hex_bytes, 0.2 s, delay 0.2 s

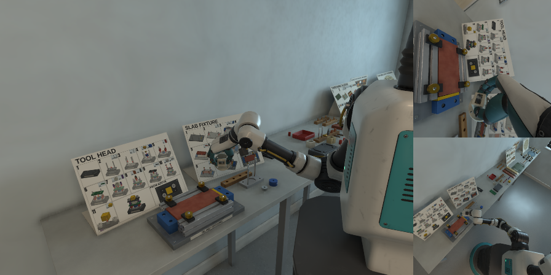R 42 455 951, 6 89 45, -99 -1 14, 28, tips 15 26 124, 24 69 125, 6 69 125, -10 43 56, -22 42 51. Base. Camera 664, -1 35 94, 100 4 0

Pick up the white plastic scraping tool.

88586D81D76A6F772DDCF800800800800800800800800800800800800800800800800800800
